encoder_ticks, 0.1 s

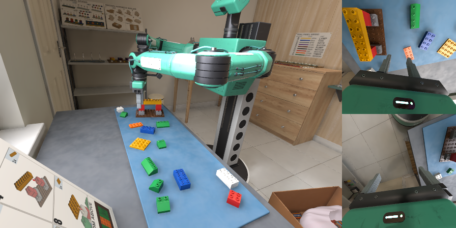R joints 100 67 -90 123 -82 96 -113, 464 -320 192, 0 -1 -100, 18 98 -1, 110. L joints 90 22 -93 95 90 -88 47, 580 35 107, -1 0 -100, 43 90 0, 44. Torso joints 514. Base. Camera 776 788 401, -40 -82 -40, -91 42 6
3188,2814,1022,3453,1112,3142,762,110,3075,2300,994,3128,3073,1052,2583,44,514,0,0,2048

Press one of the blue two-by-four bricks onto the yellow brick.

3190,2815,1023,3452,1114,3144,762,110,3068,2373,979,3156,3063,1068,2482,44,512,0,0,2048
